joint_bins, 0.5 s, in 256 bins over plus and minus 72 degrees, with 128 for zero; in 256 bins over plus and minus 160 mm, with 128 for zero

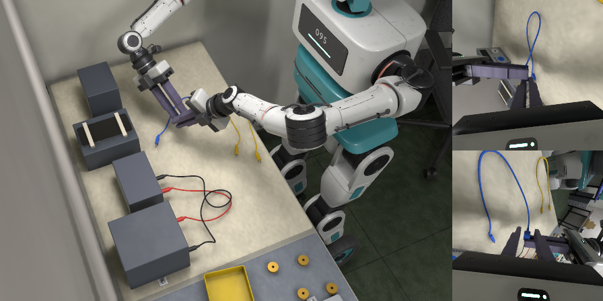R joints 73 46 -85 68 129 -81 -21, 482 -184 105, -26 68 -69, -45 55 71, 36. L joints 97 3 -121 96 -139 33 -11, 500 -157 107, 45 -54 -71, -46 54 -71, 8. Torso joints 391. Base. Camera 874 779 1354, -29 -50 -81, -88 48 2

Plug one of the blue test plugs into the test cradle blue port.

128 128 128 128 128 128 128 0 128 128 128 128 127 129 128 59 128 128 128 128
